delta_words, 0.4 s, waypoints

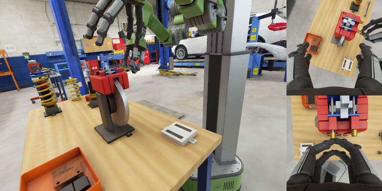R -63 74 590, -32 91 -26, -63 0 78, 0, tips 18 -4 144, 18 5 145, -18 4 145, -18 -5 145. L -69 -42 400, -44 85 29, 56 1 83, 126, tips 18 74 147, 18 -74 146, -18 -74 146, -18 74 146. Base. Camera 331, -4 32 95, 99 11 0

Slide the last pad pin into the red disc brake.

R left 11 up 2 near 8 tipaway 0t501531478i500455462m500458464r500543463 L right 1 tipaway 0t500500500i500500500m500500500r500500500 B500500500
